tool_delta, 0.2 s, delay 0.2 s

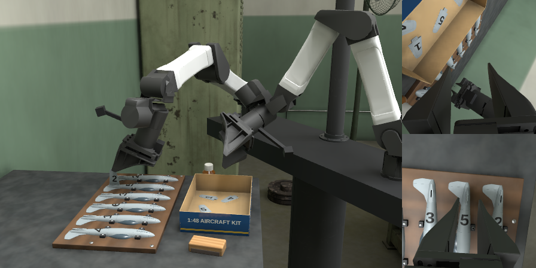R -226 386 1036, -40 91 5, 12 -1 99, 26. L 62 349 978, -77 36 -52, 1 -81 -59, 50. Camera 458, 0 28 96, 100 1 0

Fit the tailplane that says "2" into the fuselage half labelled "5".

R506498447500500500500 L500500500
